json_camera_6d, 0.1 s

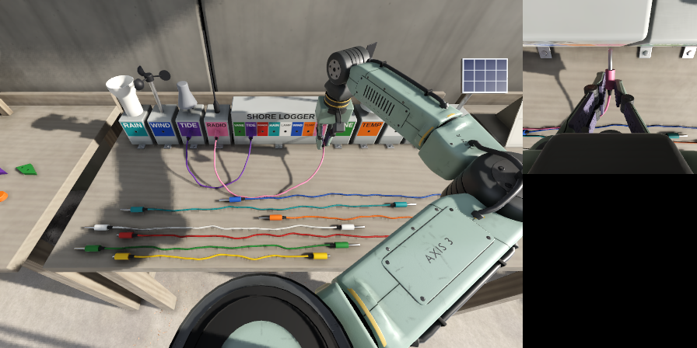R 193 -103 720, 1 56 83, 100 0 -1, 14. Base. Head 0 50. Camera 563, 0 -64 -77
{"arm": {"position": [0.193, -0.103, 0.720], "rotation": [0.002, -0.830, 0.558, 1.000, -0.001, -0.006], "gripper": 0.014}, "base": [0.000, 0.000, 0.000], "head": [-0.002, 0.880]}

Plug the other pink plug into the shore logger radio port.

{"arm": {"position": [0.193, -0.107, 0.723], "rotation": [0.002, -0.831, 0.557, 1.000, -0.001, -0.006], "gripper": 0.000}, "base": [0.000, 0.000, 0.000], "head": [-0.001, 0.879]}
